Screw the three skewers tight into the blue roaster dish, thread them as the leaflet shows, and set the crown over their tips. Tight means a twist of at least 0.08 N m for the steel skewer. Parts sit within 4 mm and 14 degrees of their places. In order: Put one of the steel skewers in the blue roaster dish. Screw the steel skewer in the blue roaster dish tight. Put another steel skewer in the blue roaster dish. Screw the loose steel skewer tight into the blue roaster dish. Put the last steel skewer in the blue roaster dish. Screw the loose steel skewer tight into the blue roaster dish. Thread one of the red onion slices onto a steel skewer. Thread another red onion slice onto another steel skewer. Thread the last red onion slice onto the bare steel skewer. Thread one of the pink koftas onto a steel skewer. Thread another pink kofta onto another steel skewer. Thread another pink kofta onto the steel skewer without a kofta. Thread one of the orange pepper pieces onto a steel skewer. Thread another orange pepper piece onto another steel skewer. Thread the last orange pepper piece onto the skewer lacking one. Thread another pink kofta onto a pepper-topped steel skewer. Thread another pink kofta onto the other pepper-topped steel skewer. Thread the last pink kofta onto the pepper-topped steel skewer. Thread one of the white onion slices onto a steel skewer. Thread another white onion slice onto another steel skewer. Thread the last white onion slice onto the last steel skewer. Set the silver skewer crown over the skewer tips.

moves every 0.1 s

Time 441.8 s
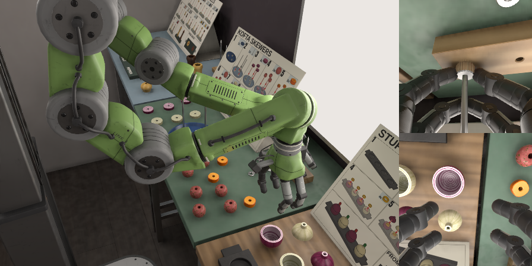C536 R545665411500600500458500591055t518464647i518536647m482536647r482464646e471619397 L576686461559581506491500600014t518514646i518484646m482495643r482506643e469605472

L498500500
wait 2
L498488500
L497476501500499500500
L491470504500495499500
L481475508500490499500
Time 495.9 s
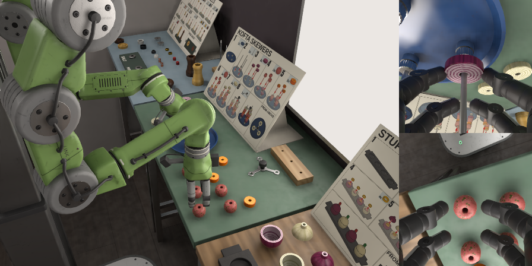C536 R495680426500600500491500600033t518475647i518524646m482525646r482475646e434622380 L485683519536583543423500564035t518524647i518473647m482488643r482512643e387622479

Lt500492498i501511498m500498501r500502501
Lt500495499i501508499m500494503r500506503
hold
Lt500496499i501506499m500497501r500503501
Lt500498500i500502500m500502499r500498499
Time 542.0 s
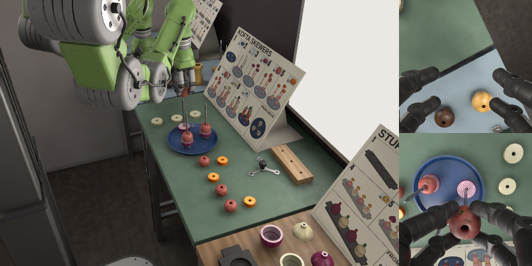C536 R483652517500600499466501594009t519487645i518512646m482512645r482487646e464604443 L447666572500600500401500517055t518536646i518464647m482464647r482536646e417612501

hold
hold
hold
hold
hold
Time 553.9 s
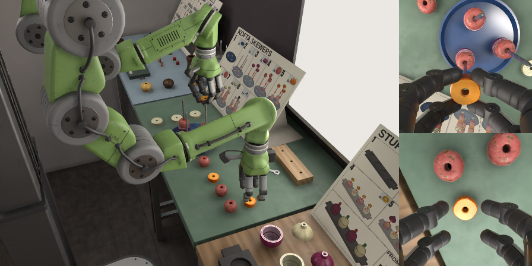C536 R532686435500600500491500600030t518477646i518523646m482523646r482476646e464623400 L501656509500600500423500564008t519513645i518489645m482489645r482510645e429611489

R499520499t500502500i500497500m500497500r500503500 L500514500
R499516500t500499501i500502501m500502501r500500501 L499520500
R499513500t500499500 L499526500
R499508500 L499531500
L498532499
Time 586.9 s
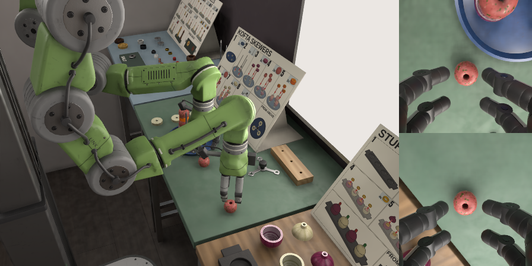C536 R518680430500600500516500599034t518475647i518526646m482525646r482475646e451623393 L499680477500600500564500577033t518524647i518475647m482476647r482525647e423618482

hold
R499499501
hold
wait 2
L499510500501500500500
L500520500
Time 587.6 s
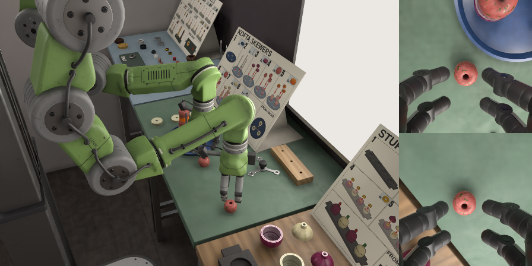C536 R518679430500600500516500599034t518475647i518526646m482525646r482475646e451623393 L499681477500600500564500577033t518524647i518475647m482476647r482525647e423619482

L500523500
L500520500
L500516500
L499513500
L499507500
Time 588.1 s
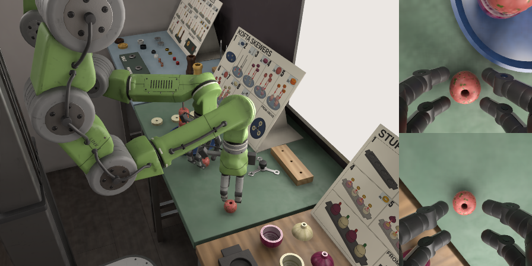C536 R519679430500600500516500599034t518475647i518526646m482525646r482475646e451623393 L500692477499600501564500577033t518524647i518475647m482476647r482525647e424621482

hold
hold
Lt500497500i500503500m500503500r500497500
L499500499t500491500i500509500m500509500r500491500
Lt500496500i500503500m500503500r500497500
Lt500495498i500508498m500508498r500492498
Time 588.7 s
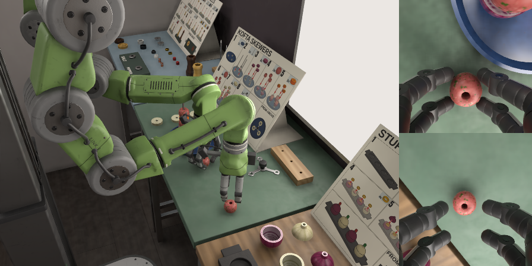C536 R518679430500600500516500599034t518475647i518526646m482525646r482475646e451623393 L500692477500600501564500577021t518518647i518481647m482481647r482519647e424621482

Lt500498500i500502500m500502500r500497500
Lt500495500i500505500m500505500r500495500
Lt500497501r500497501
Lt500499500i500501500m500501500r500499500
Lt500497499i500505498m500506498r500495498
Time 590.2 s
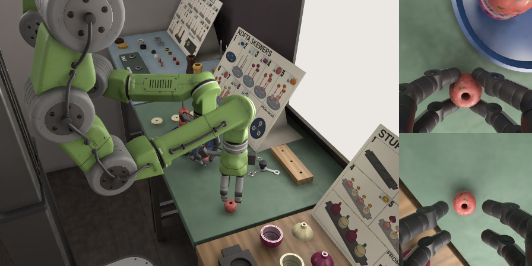C536 R519680430500600500516500599034t518475647i518526646m482525646r482475646e451623393 L500689477500600500564500577010t519514645i518487645m482487646r482512645e423621482

L500459510500498500500
L500454518500495500500t499495498i500506498m500508497r500494498
L501450527500493500500t499494498i500507497m500509496r500493497
L501448533500491501500i500507497m500510496r500493497
L502448537500489501500t500493498
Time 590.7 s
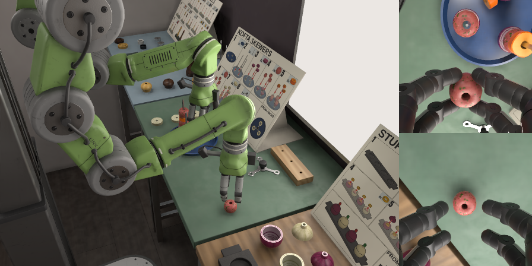C536 R518679430500600500516500599034t518475647i518526646m482525646r482475646e451623393 L500664489501600500555500584009t518514645i518489645m482487645r482511645e424615484

L502451539500489501500i500506498
L502461542500491501500
L501474541501493501500
L500492532501495501500
L500506519501497500500t499496498m500507497r500493498
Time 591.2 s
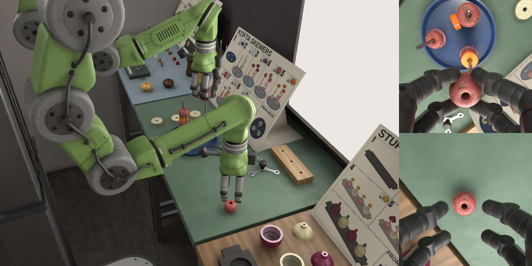C536 R518679430500600500516500599034t518475647i518526646m482525646r482475646e451623393 L501651508500600499543501590010t519513646i518487645m482487645r482513645e430608488

L500507508t499495498i500508497m500509497r500492498
L499502502t499497498i501505498m501505498r501495498
hold
hold
Lm501505498
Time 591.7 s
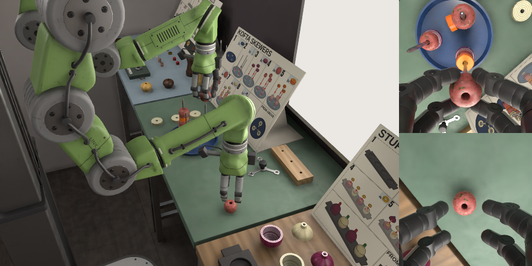C536 R518679430500600500516500599034t518475647i518526646m482525646r482475646e451623393 L502652510500600500542500591011t519514645i518487645m482487645r482513645e430609489

R499501500 L499501500
R498510500i500499500m500499500 L499505500
R498519499500501500500 L499509500
R498523499 L499511499500499500500
R498522499 L499512499
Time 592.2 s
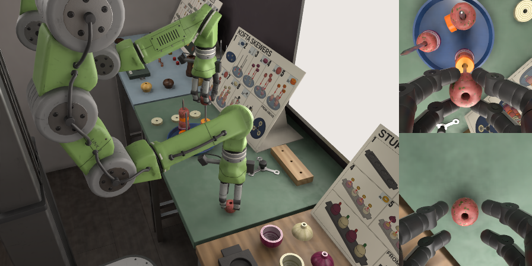C536 R518687430500600500517500599034t518475647i518525646m482524646r482475646e450624393 L502656510500600500542500591011t519514645i518487645m482487645r482513645e429610489

R498518499500500500500 L499516499
R499513499 L499520500
R499507500 L499525500
L499527500t499495498i501506498m501507497r501494498
L498524500i501507498m501508497r501492498
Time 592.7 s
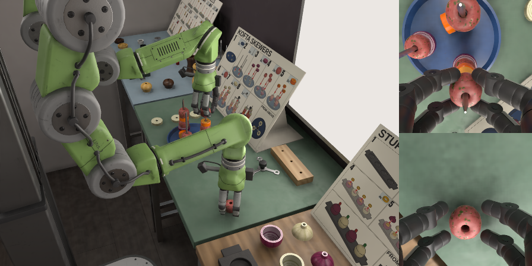C536 R518692430500600500517500599034t518475647i518525646m482524646r482475646e450625393 L502669510500600500542500591011t519513645i518487645m482487645r482513645e428615488

L499516500t499493498i501509497m501510496r501491497
L499508499i501509497m501509496r501491497
L499502499t500496499i501505499m501505498r501495499
Li501505499m501505498r501495499
Li501505498m501505498r501495498
Rt500503500i500498500m500498500r500502500 Li501505498m501506498r501495498
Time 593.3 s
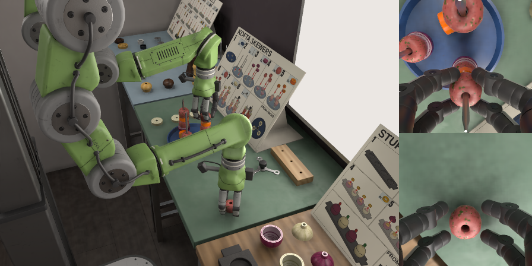C536 R518692430500600500517500599034t518475647i518525646m482524646r482475646e450625393 L502672509500600500542500591011t519513646i518487646m482487645r482513646e428616488

Rt500508500i500492500m500492500r500508500
Rt500512500i500489500m500489500r500512500
Rt500501500i500499500m500498500r500502500
Rt500505498i500493498m500493498r500507498
Rt500503500i500497500m500497500r500503500
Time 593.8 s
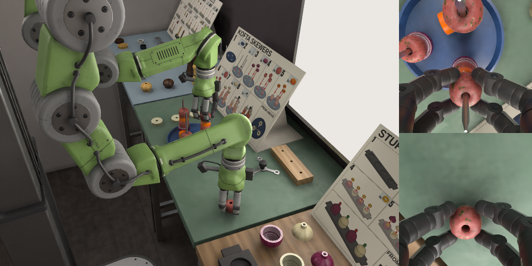C536 R518692430500600500517500599019t518483647i518518646m482517646r482483647e450625393 L502672510500600500542500591011t519513646i518487646m482487645r482513646e428616488

Rt500503499i500497499m500497499r500504499
Rt500504499i500494498m500493498r500507498
Rt500508496i500489495m500488495r500511495
Rt500508497i500489496
Ri500491497
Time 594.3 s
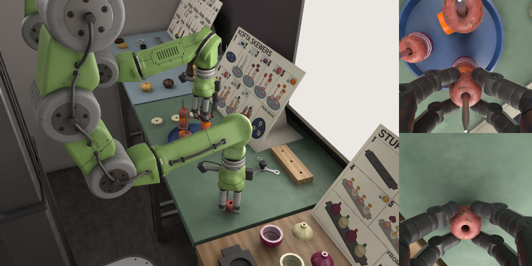C536 R518692430500600500517500599010t518486645i518513645m482513645r482487645e450625393 L502672510500600500542500591011t519513646i518487646m482487645r482513646e428616488

Rr500509497 Lt499496498i501505498m501506498r501495498
Li501505498m501506498r501495498
Li501505498m501506498r501495498
Li501505498m501506497r501495498
R499497500 Lt499497499i501504499m501504498r501496499
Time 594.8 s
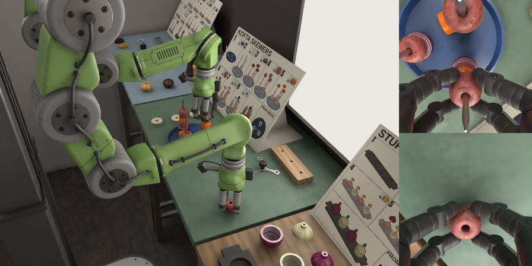C536 R518692430500600500517500599010t519487645i518513645m482513645r482487645e450625393 L502672509500600500542500591011t519513645i518487645m482487646r482513645e428616488

R499486501 L499500500t500499500i500501500m500501500r500499500
R497473505 L499498500t500501500i500499500m500499500r500501500
R490466518500498500500 L499487500t500501500i500499500m500499500r500501500
R484465532500496500500e506491503 L499473500t500502500i500498500m500498500r500502500
R478468544500495500500 L497459501t500503500i500498500m500497500r500502500
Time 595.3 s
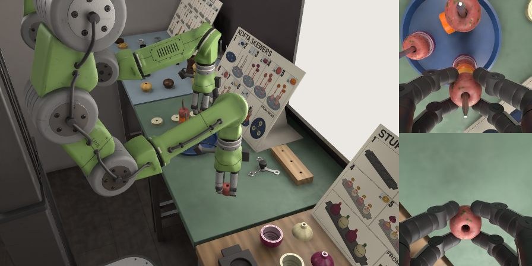C536 R514679437500600500515500599010t519487645i518513645m482513645r482487645e451623393 L502667510500600500542500591014t519515646i518485646m482485646r482515646e428615488

R475471551500494500500 L492452504t500507500i500494500m500493500r500507500
R474473554500494501500 L478457513499498501500t500512500i500487500m500486500r500514500
R474473554500494501500 L463469522499495501500i500489501m500488501
R474472554501494501500 L453483528500494501500t500507501m500492501r500508501
R473472554501493501500 L450497530500493501500
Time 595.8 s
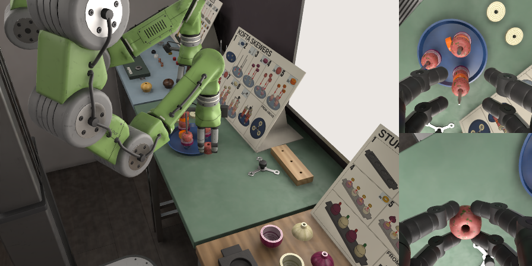C536 R502665464501600499504501600010t519487645i518513645m482513645r482487645e458619403 L488648518501600500537500593038t519527646i518473647m482472646r482528646e420608488

R474473553501494500500 L453516528500493501500
R475473553501494500500 L457532525500493501500i500499500
R476475550501494501500 L463543522500493501500
R478478546500494501500 L468547519501493501500
R484489533 L470547516501494501500
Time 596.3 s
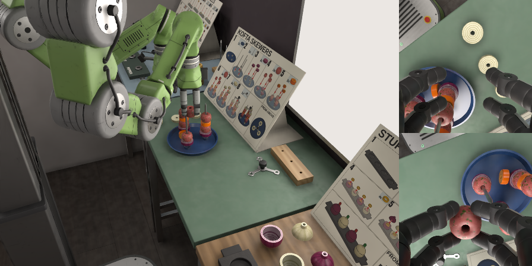C536 R489652491500600499493501600010t519487645i518513645m482513645r482487645e463612423 L467665531500600499525501597041t519528647i518472647m482472647r482529647e409615482

R490499520501498500500 L472545514501494501500
R495503508 L477536511501495500500
R498501501 L483526507501496500500
L491514503
hold
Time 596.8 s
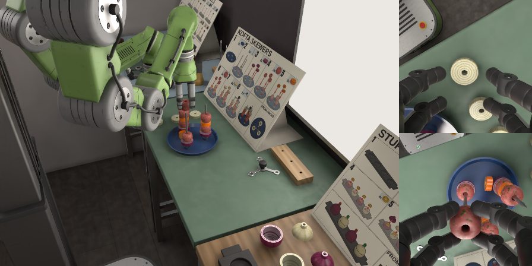C536 R486652497500600500491500600010t519487645i518513645m482513645r482487645e463611427 L457682537499600499517501599041t519528647i518472647m482472647r482529647e407619479

hold
hold
hold
hold
R499499498
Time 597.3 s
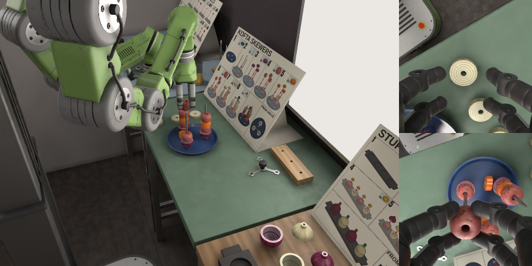C536 R486652497500600500491500600010t519487645i518513645m482513645r482487645e463611427 L457682537499600499517501599041t519528647i518472647m482472647r482529647e407619479

R499499497 L500499498
hold
hold
hold
R500504500 L499509498
R501508500 L499519497
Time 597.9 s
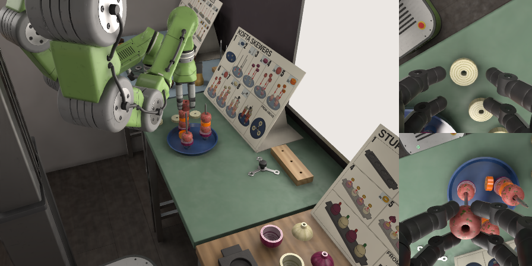C536 R486652497500600500491500600010t519487645i518513645m482513645r482487645e463612427 L457682537499600500517501599041t519528647i518472647m482472647r482529647e406619479

R500511499 L499523497501500499500
R500512499 L500520498
R499516499 L500516498
R499520499 L499513498
R499525498 L499507499
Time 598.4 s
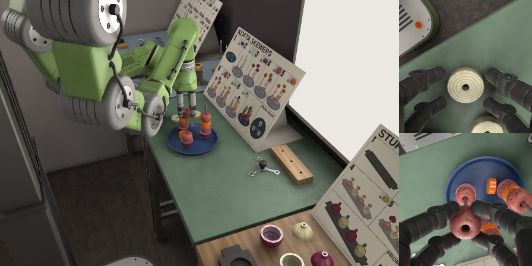C536 R486661497500600499491501600010t519487645i518513645m482513645r482487645e462615426 L457694536500600500517500599041t519528647i518472647m482472647r482529647e406622479

R499527499
R500523499
R500516498501499500500
R500508499 Lr500501500
hold
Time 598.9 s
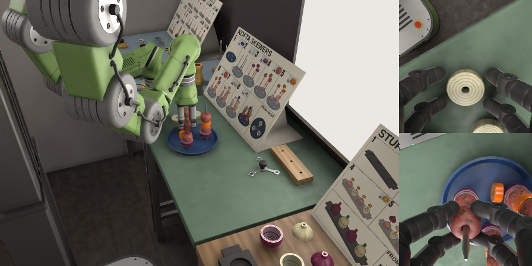C536 R486672497500600500490500600010t519487645i518513645m482513645r482487645e462618424 L457694536500600500517500599041t519528647i518471647m482472647r482528647e406622479

R499499499
hold
R500498499 L500499499t500502500i500498500m500498500r500503500
R500490499 L500493499t500505500i500495500m500495500r500505500
R500479499 L500485499r500504500
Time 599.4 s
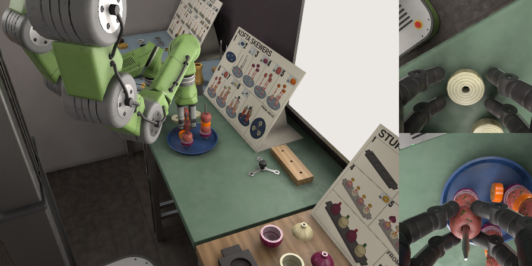C536 R486670497500600500490500600010t519487645i518513645m482513645r482487645e462618424 L457693536500600500517500599044t519530647i518470647m482470647r482531647e406621478

R499468499 L502480500i500497500m500497500
R500461498 L504479501
R501456497 L507480504500495498500
R505457493i501491497m501490496r501508497e504475503 L510481507500490495500
R519472478e505479489 L514483510500486492500
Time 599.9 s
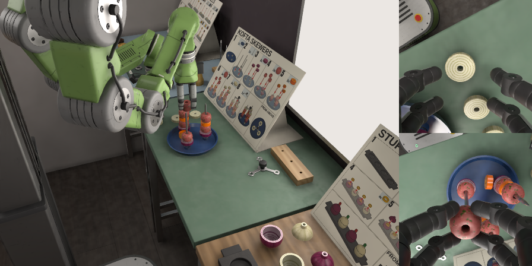C536 R487650496500600501490499600010t519487645i518513645m482513645r482487645e463611426 L460683538504600501510499599050t519533647i518467647m482467647r482533647e407620480

R533489461 L518485511500485491500
R542499451 L519486512500485492500
R545502448i501491497m501491496r501508497 L519487512500485492500
R545503448i501491497m501491496r501508497 L515490509500488493500
R542503451i501491496m501491496r501508497 L510492506500491495500
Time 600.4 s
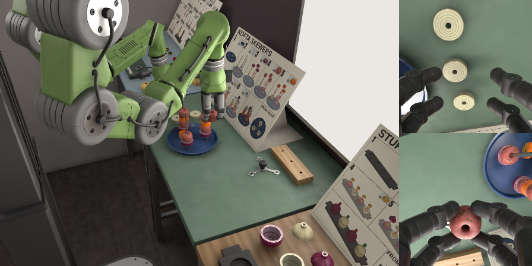C536 R508648473500600501490499600010t519487645i518513645m482513645r482487645e465609413 L470676544518598503484500599050t519533647i518467647m482467647r482533647e410621483

R534503459i501491496m501491496r501508497 L504495503
R524502470i501491497m501491497r501508497 L501498501
R513501484i501492497m501491497r501508497
R504500494499501500500i501492497m501491497r501509497
Ri501491497m501491496r501508497
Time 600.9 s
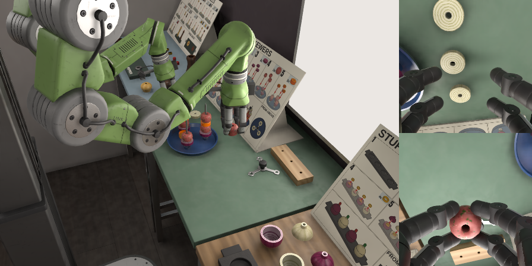C536 R519649460500600500491499600010t519487645i518513645m482513645r482487645e467609408 L472675545519598504480500598050t519533647i518467647m482467647r482533647e411621484

Ri501491497m501491496r501508497
Ri501491497m501491496r501508497
Ri501491497m501491497r501509497
Ri501491497m501491497r501508497 B496500500
Ri501491497m501491497r501508497 B483500500
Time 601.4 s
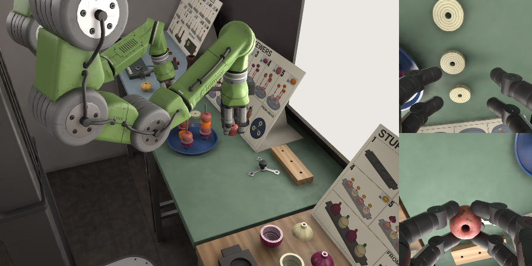C536 R519649460499600500491500600010t519487645i518513645m482513645r482487645e466609408 L471676545519598503480500598050t519533647i518467647m482467647r482533647e410621483

Ri501491496m501491496r501508497 B468500499
Ri501491496m501491496r501508497 B459500499
Rt499507497i501491496m501491496r501508497 B462500499
Ri501492497m501491497r501509497 B473500499
Ri502492497m502491497r502509497
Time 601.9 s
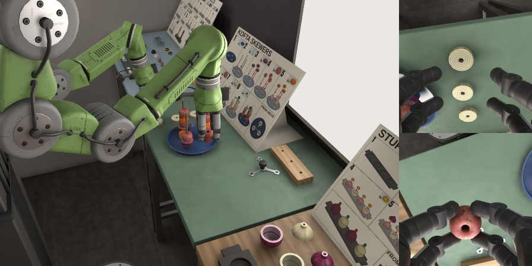C536 R501648451501600501491500600010t518487645i518513645m482513645r482487645e450609401 L454674537520598504480500598050t519533647i518467647m482467647r482533647e395621476

Ri502492497m502491496r502508497
Ri502492497m502490496r502508497
Ri502492497m502490496r502508497
Ri502492497m502491496r502508497
Ri502492497m502491496r502508497
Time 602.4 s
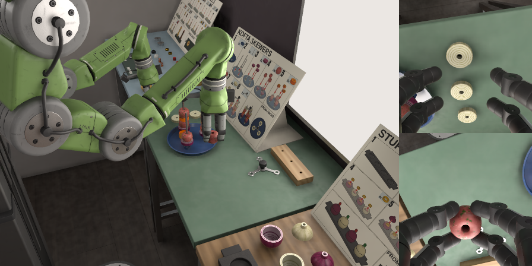C536 R505650453499600500491500600010t518487645i518513645m482513645r482487645e451609401 L458676539519598503481501598050t519533647i518467647m482467647r482533647e395621476

Ri502492497m502491496r502508497
Ri502492497m502491496r502508497
Ri502492497m502491496r502508497
Ri502492497m502491496r502508497
Ri502492497m502491497r502508497 L503501500
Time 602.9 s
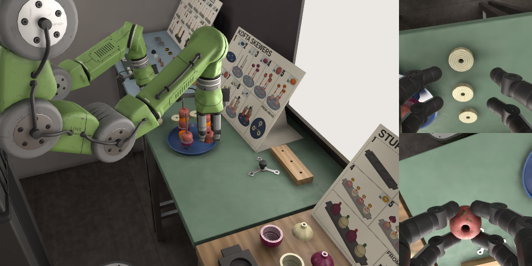C536 R502649452500600500491500600010t518487645i518513645m482513645r482487645e451609401 L455675538520598504481500598050t519533647i518467647m482467647r482533647e395621476

Ri502492497m502491497r502508497 L506500488
Ri502492497m502491497r502508497 L511501474501500499500
Ri502492497m502490496r502508497 L518504460501500498500
Ri502492497m502490496r502508497 L525508450500499497500
Ri502492497m502490496r502508497 L526508454500499497500
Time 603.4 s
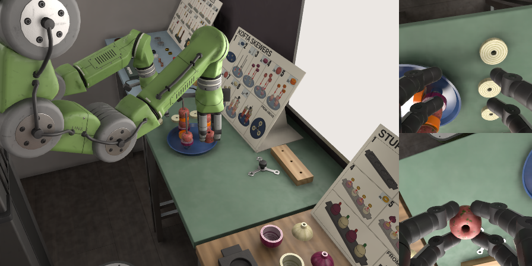C536 R503649452500600500491500600010t518487645i518513645m482513645r482487645e450609401 L462677526521598505480500598050t519533647i518467647m482467647r482533647e390622473

Ri502492497m502490496r502508497 L520507465
Ri502492497m502490496r502508497 L511504480
Ri502492497m502490496r502508497 L504501492
Ri502492497m502490496r502508497
Ri502492497m502490496r502508497 L498499500500500499500
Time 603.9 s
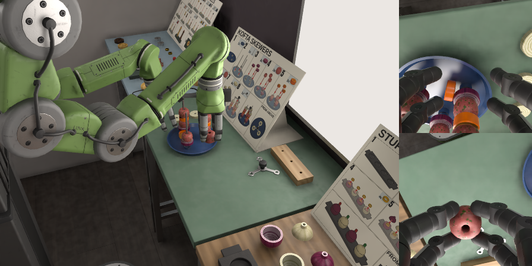C536 R503649453499600500491500600010t518487645i518513645m482513645r482487645e451609401 L470680513522597505479500598050t519533647i518467647m482467647r482533647e389622473

Ri501492497m501490496r502508497
Ri501492497m501490496r502508497
Ri501492497m501490496r502508497
Ri501492497m501490496r502508497
Ri501492497m501490496r502508497
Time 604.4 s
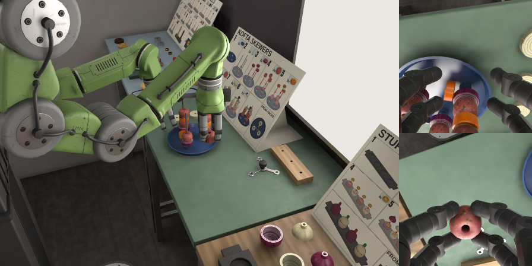C536 R503649452500600500491500600010t518487645i518513645m482513645r482487645e451609401 L470680514523597505479500598050t519533647i518467647m482467647r482533647e388622472

Ri501492497m501490496r502508497 L499501499
Ri501492497m501490496r502508497 L499502499
Ri501492497m501490496r502508497
Ri501492497m501490496r502508497
Ri501492497m501490496r502508497
Ri501492497m501490496r502508497 L500500500
